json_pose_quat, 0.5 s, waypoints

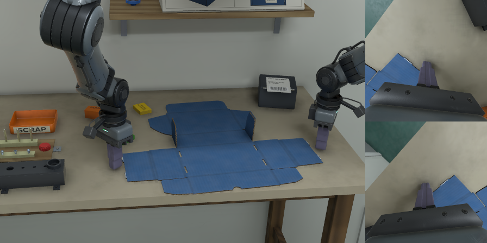R 178 -288 18, 0 0 -100, -82 57 0, 0. L 175 294 18, 0 0 -100, 82 58 0, 0. Base. Camera -969 351 746, 87 -18 -47, -19 -98 2
{"right": {"position": [0.178, -0.288, 0.018], "rotation": [0.002, -0.465, 0.885, 0.000], "gripper": 0.000}, "left": {"position": [0.175, 0.294, 0.018], "rotation": [0.000, -0.459, -0.889, 0.002], "gripper": 0.000}, "base": [0.000, 0.000, 0.000]}

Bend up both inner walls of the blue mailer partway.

{"right": {"position": [0.177, -0.276, 0.012], "gripper": 0.001}, "left": {"position": [0.175, 0.282, 0.012]}}
